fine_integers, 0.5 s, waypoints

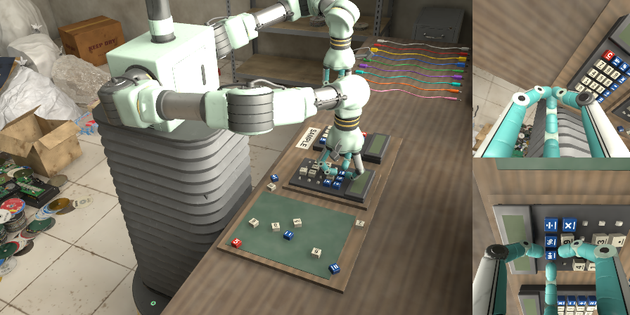R 538 14 43, 0 0 -100, -87 49 0, 26, tips 0 -21 132, 18 10 132, -19 11 133. L 425 315 122, 0 0 -100, 88 -48 -1, 0, tips 0 8 146, 6 -3 147, -6 -3 147. Base. Camera 769 -892 744, -43 70 -57, 88 47 -8
53833,1446,4286,15863,-27102,-44,2603,0,-2092,13235,1804,1019,13249,-1862,1057,13293,42507,31505,12186,-26949,-16041,17,0,0,848,14623,646,-279,14653,-647,-299,14693,0,0,0

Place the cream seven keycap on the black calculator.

60584,-9925,4652,21578,-22827,56,2586,0,-2016,13240,1827,990,13247,-1797,1023,13292,42521,31475,12191,-26946,-16039,15,53,0,532,14472,198,24,14356,-240,-62,14389,0,-11,-2
